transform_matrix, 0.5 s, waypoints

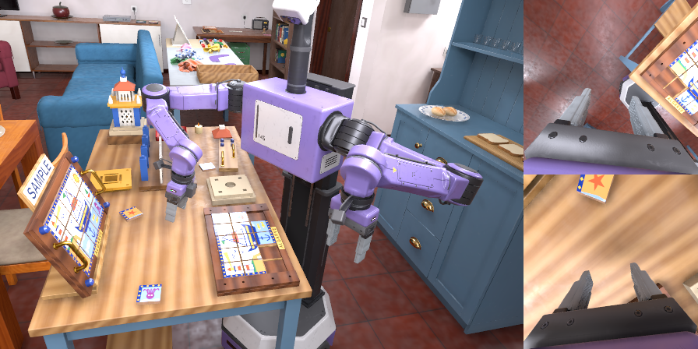R 441 -117 59, 9 -17 -98, -87 -49 0, 67. L 339 420 192, 0 0 -100, -4 -100 0, 67. Base. Camera 979 725 733, -65 -59 -48, -70 71 6
right matrix: 0.477 -0.874 0.095 0.441 -0.857 -0.487 -0.171 -0.117 0.196 0.001 -0.981 0.059; gripper: 0.067
left matrix: 0.999 -0.042 -0.004 0.339 -0.043 -0.999 -0.001 0.420 -0.004 0.001 -1.000 0.192; gripper: 0.067
base: 0.000 0.000 0.000

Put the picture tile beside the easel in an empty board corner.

right matrix: 0.038 -0.999 0.017 0.509 -0.923 -0.042 -0.383 -0.233 0.383 -0.001 -0.924 0.050
left matrix: 0.999 -0.042 -0.005 0.339 -0.042 -0.999 0.000 0.420 -0.005 0.001 -1.000 0.192
